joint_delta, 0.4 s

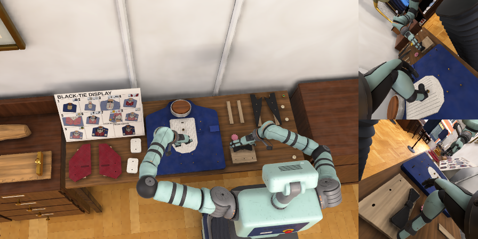R joints 49 30 -49 106 93 -81 0, 394 17 910, 0 4 -100, 1 100 4, 81, tips 13 -25 95, 18 104 95, 3 104 96. L joints 75 99 -85 109 153 -60 -58, 398 340 1000, 1 -1 -100, -21 98 -1, 11, tips 14 -23 91, 14 -56 92, 5 -36 62. Torso joints 281. Base. Camera -232 482 2761, 40 -7 -91, -10 -99 3

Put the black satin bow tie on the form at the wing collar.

R480493493484483515470500t500499500i500500501m500501500 L500500500500500500500501t500500500i500500500m500500499 B500500500
